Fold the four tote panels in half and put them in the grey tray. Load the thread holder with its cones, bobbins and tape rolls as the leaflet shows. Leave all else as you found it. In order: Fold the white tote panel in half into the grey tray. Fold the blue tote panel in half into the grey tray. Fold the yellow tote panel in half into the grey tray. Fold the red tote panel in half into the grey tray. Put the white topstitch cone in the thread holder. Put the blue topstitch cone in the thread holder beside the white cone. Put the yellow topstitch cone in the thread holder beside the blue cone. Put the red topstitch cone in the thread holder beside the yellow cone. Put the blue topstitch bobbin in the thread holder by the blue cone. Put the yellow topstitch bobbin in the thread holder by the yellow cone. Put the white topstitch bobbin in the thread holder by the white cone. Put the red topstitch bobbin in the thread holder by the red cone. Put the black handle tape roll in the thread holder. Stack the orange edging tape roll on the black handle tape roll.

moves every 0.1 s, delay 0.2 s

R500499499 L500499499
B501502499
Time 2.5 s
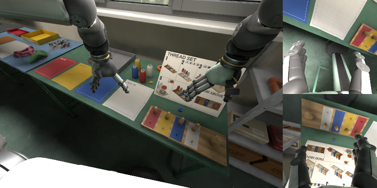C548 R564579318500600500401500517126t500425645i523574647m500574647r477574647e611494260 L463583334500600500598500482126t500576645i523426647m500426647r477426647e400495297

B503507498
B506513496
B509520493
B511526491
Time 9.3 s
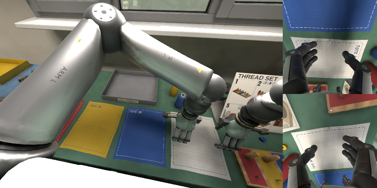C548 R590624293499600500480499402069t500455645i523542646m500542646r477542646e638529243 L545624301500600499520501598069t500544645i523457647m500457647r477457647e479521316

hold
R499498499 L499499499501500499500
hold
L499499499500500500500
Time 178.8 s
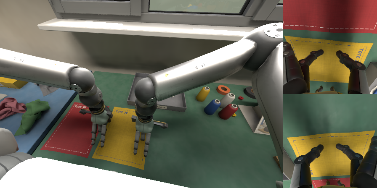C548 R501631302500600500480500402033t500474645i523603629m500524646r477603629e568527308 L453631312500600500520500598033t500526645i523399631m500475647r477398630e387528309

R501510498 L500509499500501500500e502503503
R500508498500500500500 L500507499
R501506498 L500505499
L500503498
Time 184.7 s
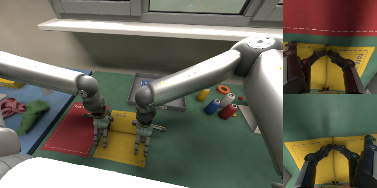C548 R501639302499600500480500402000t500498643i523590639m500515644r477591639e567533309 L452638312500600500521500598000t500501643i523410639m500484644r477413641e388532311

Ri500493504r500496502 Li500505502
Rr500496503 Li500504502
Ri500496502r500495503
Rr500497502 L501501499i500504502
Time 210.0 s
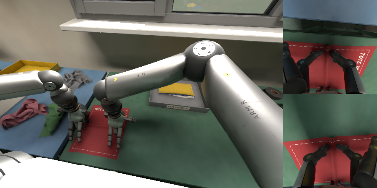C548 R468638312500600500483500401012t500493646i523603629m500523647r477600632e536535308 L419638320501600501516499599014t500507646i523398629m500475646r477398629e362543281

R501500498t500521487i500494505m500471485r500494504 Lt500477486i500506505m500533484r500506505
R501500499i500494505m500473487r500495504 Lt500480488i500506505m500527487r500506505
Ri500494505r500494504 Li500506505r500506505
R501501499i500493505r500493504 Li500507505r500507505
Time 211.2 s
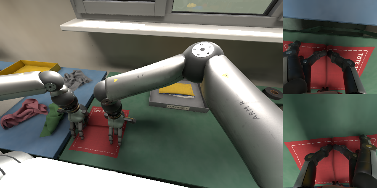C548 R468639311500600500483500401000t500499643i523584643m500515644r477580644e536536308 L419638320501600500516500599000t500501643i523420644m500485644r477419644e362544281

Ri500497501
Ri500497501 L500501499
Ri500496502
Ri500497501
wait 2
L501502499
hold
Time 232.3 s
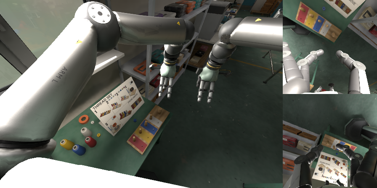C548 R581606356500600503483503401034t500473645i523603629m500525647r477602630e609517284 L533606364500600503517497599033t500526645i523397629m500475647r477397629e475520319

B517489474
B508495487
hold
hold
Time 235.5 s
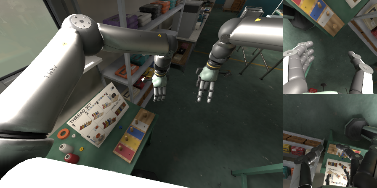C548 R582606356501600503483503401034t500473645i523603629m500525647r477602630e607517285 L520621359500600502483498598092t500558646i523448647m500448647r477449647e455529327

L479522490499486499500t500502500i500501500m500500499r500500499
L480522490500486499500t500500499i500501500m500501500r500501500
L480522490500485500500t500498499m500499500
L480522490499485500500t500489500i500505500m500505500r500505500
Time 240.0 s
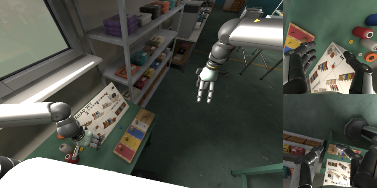C548 R582606356501600503483503401034t500473645i523603629m500525647r477602630e608517286 L419661294500600500400500497076t500548645i523454647m500454647r477454647e357556270

L457504479500487500500
L458505486500487500500e500497444
L461505493500486501500e502499461
L465506503500486501500e502501480
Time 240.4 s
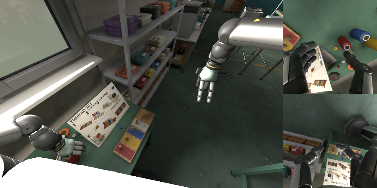C548 R582606357501600503483503401034t500473645i523603629m500525647r477602630e608517287 L399663285500600500403500476076t500548645i523454647m500454647r477454647e354555240

L467507511500486500500
L467509517500485500500
L466511519500485501500
L467512521500486501500
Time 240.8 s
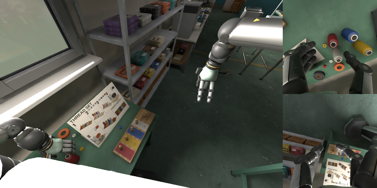C548 R582606357501600503483503401034t500473645i523603629m500525647r477602630e608517287 L384667289500600500411500455076t500548645i523454647m500454647r477454647e354555235

L471511519500488501500e499505517
L477509516501490501500
L483506512501493500500
L492502505
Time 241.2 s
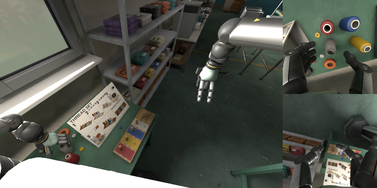C548 R582606357501600503483503401034t500473645i523603629m500525647r477602630e608517286 L371672298500600500421500439076t500548645i523454647m500454647r477454647e354556241

L498500501500499501500
hold
hold
hold
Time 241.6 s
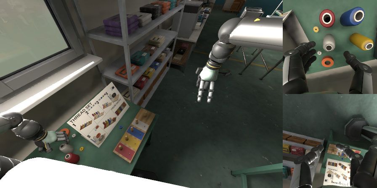C548 R582606357501600503483503401034t500473645i523603629m500525647r477602630e608517286 L369672300499600500423499437076t500548645i523454647m500454647r477454647e354556243

hold
L502499498
hold
hold
hold
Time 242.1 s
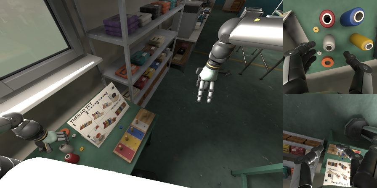C548 R582606357501600503483503401034t500473645i523603629m500525647r477602630e608517286 L369672300499600500422499437076t500548645i523454647m500454647r477454647e354556243

L501504500
L501509500
L501514500e500498517
L501518501501500499500e500496521
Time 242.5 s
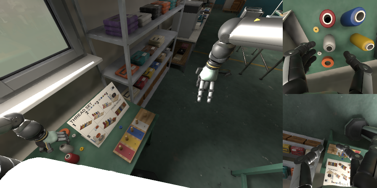C548 R582606357501600503483503401034t500473645i523603629m500525647r477602630e608517286 L369675300499600499423499437076t500548645i523454647m500454647r477454647e354556245

L501523499e501498524
L501525498e502502525
L501523499e503505524
L501520499e502505521
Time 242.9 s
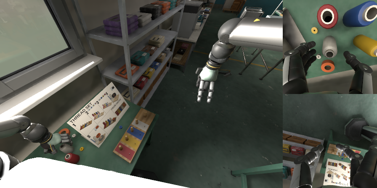C548 R582606357501600503483503401034t500473645i523603629m500525647r477602630e608517286 L369685300500600500423500437076t500548645i523454647m500454647r477454647e354555254

L501516499
L501511498
hold
L501500499
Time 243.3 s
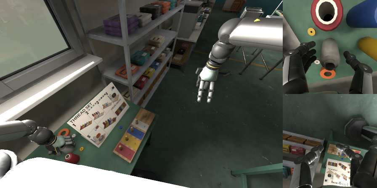C548 R582606357501600503483503401034t500473645i523603629m500525647r477602630e608517286 L369693300500600500423500437076t500548645i523454647m500454647r477454647e355557261

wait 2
Lt500498500i500502500m500501500r500502500
Lt500495500i500505500m500505500r500505500
hold
Lt500495500i500505500m500505500r500505500
Lt500495500i500505500m500505500r500505500
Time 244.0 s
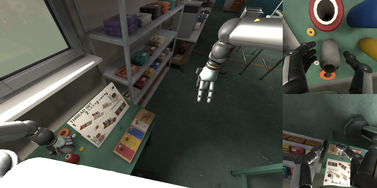C548 R582606357501600503483503401034t500473645i523603629m500525647r477602630e608517286 L369693301500600500422500437072t500545645i523456647m500456647r477456647e355558261

Lt500495500i500505500m500505500r500505500
Lt500495500i500505500m500505500r500505500
Lt500495500i500505500m500505500r500505500
Lt500495500i500505500m500505500r500505500
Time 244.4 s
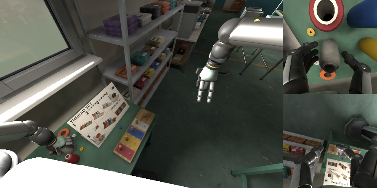C548 R582606357501600503483503401034t500473645i523603629m500525647r477602630e608517286 L369693301500600500422500437061t500540645i523462647m500462647r477462647e355557261

Lt500495500i500505500m500505500r500505500
Lt500495500i500505500m500505500r500505500
Lt500495500i500505500m500505500r500505500
Lt500495500i500505500m500505500r500505500
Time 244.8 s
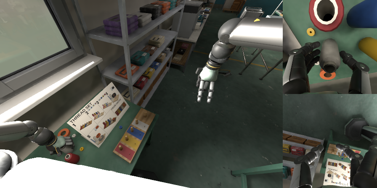C548 R582606357501600503483503401034t500473645i523603629m500525647r477602630e608517286 L369693301500600500422500437051t500535645i523467647m500467647r477467647e355557261

Lt500495500i500505500m500505500r500505500
Lt500495500i500505500m500501500r500505500
Lt500500499i500505500r500505500
Lt500501500i500505500r500505500
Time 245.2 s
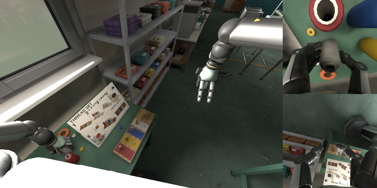C548 R582606357501600503483503401034t500473645i523603629m500525647r477602630e608517286 L369693301500600500422500437043t500531645i523473647m500471647r477473647e355557261

Lt500501500i500505500r500505500
Li500505500r500505500
Li500505500r500505500
Li500505500r500505500
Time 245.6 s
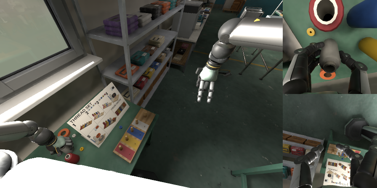C548 R582606357501600503483503401034t500473645i523603629m500525647r477602630e608517286 L369693301500600500422500437044t500532645i523478647m500470647r477478647e355557261

Li500505500r500501500
Li500505500
Li500506500
Lt500496499i500502499m500503499r500504499
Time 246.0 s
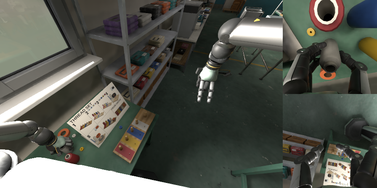C548 R582606357501600503483503401034t500473645i523603629m500525647r477602630e608517286 L369693301500600500422500437044t500532645i523483647m500470647r477481647e355557261

Lt500490498i500503498m500505499r500507498
Lt500488497i500504498m500506499r500508498
hold
Lt500489497i500505498m500506499
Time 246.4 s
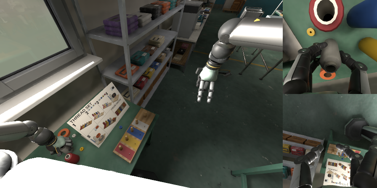C548 R582606357501600503483503401034t500473645i523603629m500525647r477602630e608517286 L369693301500600500422500437041t500530645i523485647m500472647r477482647e355557261

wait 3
L501492499
L501484499
L501476499
L500468499t500488497i500506498r500508497
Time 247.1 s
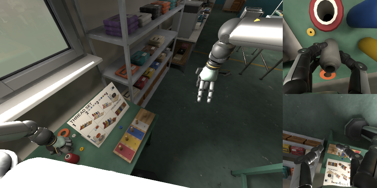C548 R582606357501600503483503401034t500473645i523603629m500525647r477602630e608517286 L369691300500600500422500437041t500530645i523485646m500472647r477482647e355556258

L500462499t500487497m500507498
L501459498500501500500t500485496i500507498m500508498r500509497
L503457495499503500500
L506457493499505500500
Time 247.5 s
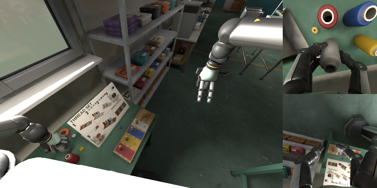C548 R582606357501600503483503401034t500473645i523603629m500525647r477602630e608517286 L369677300500600501422501437040t500530645i523485646m500472646r477482647e354552247

L511467491500507500500
L518479488500510500500
L528488484500512500500
L537493481500513500500
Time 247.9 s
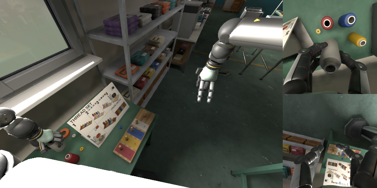C548 R582606357501600503483503401034t500473645i523603629m500525647r477602630e608517286 L373661297500600500417500444040t500530645i523485646m500472646r477482647e354548237

L541495481500514500500
L541497482500515500500
L538498488500513500500
L535499494499511499500
